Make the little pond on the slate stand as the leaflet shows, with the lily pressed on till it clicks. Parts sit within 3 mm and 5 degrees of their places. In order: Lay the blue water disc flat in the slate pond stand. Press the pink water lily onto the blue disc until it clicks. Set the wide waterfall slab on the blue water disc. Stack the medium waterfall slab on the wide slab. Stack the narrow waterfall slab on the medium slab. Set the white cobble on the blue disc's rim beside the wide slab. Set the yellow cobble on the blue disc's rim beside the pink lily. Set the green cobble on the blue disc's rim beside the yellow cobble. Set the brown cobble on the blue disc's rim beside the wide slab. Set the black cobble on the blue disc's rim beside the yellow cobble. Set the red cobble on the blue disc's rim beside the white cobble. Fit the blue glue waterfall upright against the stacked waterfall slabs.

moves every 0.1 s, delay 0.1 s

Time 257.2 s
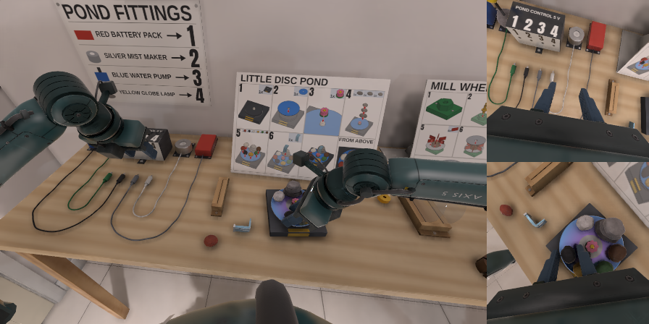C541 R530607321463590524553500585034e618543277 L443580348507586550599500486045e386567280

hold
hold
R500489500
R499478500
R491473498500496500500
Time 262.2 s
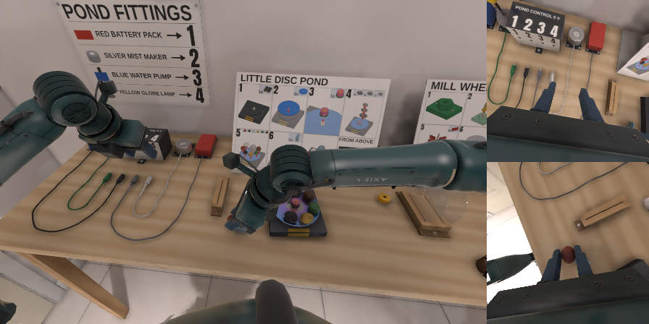C541 R497604317456588517537500593026e595544295 L443580348507586550599500486045e386567280

R518497509499518500500
R518497509499518500500
R519498508500519500500
R519498508500519500500
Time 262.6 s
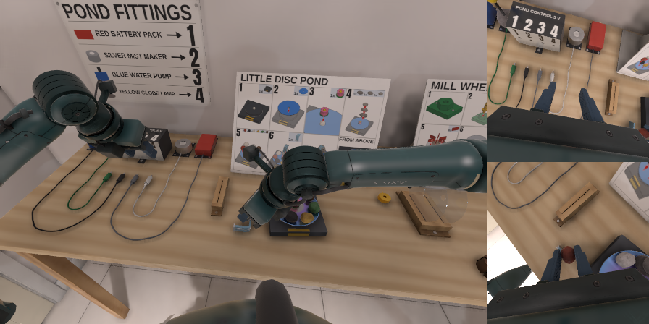C541 R505603321462588528561500580026e599542293 L443580348507586550599500486045e386567280

R519498508500518500500
R519498508500518499500
R518498508500519499500
R519498508500519500500
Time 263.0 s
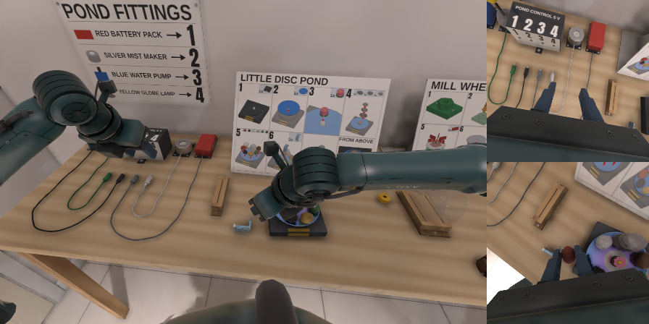C541 R514602324472588538580500559026e603543291 L443580348507586550599500486045e386567280

R519498507500518500500
R517498506500516500500e503497498
R513498505500513500500e502495499
R510498504500509500500
